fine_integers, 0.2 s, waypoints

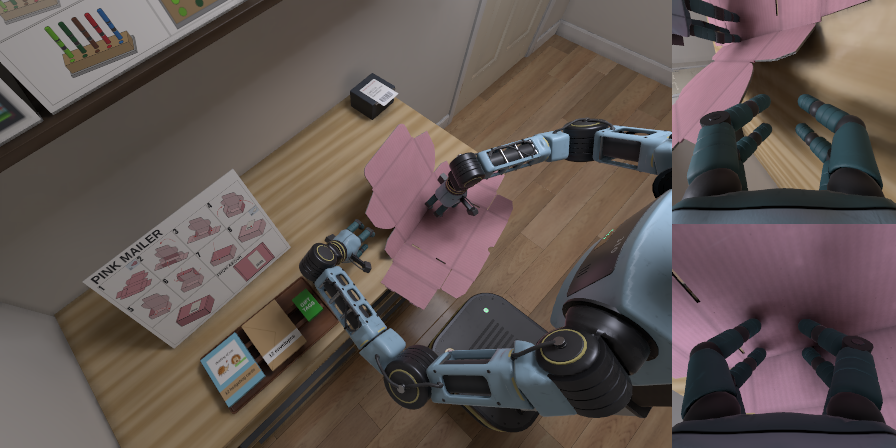R 456 -75 819, 14 -3 -99, 19 98 -1, 37, tips 19 -31 130, 19 22 129, -19 29 131, -19 -29 130. L 542 186 880, 7 -73 -67, -4 67 -74, 27, tips 19 22 131, 19 -22 131, -19 -22 131, -19 22 131. Base. Camera 255 477 1774, 37 -27 -89, -71 -70 -8
45589,-7489,81899,2866,29841,-316,3722,1899,-3097,12965,1857,2245,12895,-1857,2917,13064,-1857,-2915,13041,54218,18650,88012,-951,28283,-12446,2748,1871,2202,13120,1857,-2167,13109,-1857,-2192,13076,-1857,2175,13127,0,0,0

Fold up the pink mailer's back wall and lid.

45732,-7533,81173,2806,29774,-322,5579,1891,-3678,13061,1857,3508,13093,-1857,3497,13104,-1857,-3494,13081,54341,18623,87909,-961,28302,-12450,2768,1871,2167,13116,1857,-2189,13116,-1857,-2199,13071,-1857,2154,13120,4,1,0
